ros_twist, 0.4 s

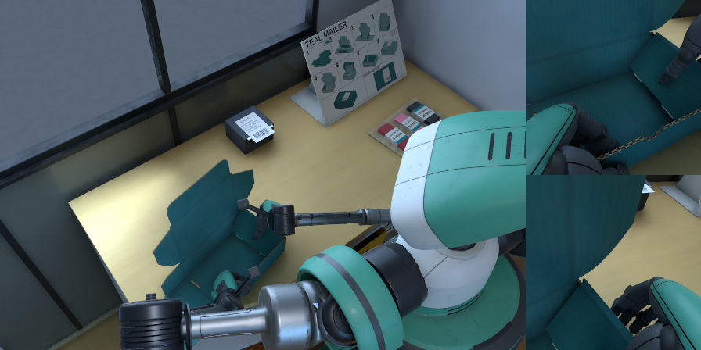R 454 128 49, 16 33 -93, 74 -66 -11, 50, tips 16 15 124, 21 79 126, 4 82 125, -13 79 122, -28 80 109. L 324 238 28, 0 -57 -82, -97 -19 12, 0, tips 18 -41 123, 21 -54 125, 4 -53 123, -12 -52 120, -27 -56 108. Base. Camera -189 484 1205, 54 -31 -78, -51 -86 0

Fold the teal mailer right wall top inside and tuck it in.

right_twist: {linear: {x: 0.020, y: 0.003, z: -0.018}, angular: {x: -0.31, y: -0.22, z: -0.13}}
right_gripper: {position: 0.038}
right_thumb: {thumb_x: -0.001, thumb_y: 0.012, thumb_z: -0.002}
right_index: {index_x: 0.000, index_y: -0.014, index_z: 0.000}
right_middle: {middle_x: -0.001, middle_y: -0.011, middle_z: 0.000}
right_ring: {ring_x: 0.000, ring_y: -0.016, ring_z: 0.000}
right_little: {little_x: 0.000, little_y: -0.012, little_z: 0.000}
left_twist: {linear: {x: 0.000, y: 0.000, z: 0.000}, angular: {x: 0.00, y: 0.00, z: 0.00}}
left_gripper: {position: 0.000}
left_thumb: {thumb_x: 0.000, thumb_y: 0.000, thumb_z: 0.000}
left_index: {index_x: 0.001, index_y: 0.004, index_z: -0.005}
left_middle: {middle_x: 0.000, middle_y: 0.000, middle_z: 0.000}
left_ring: {ring_x: -0.001, ring_y: 0.003, ring_z: -0.001}
left_little: {little_x: 0.000, little_y: 0.000, little_z: 0.000}
cmd_vel: {linear: {x: 0.000, y: 0.000}, angular: {z: 0.000}}
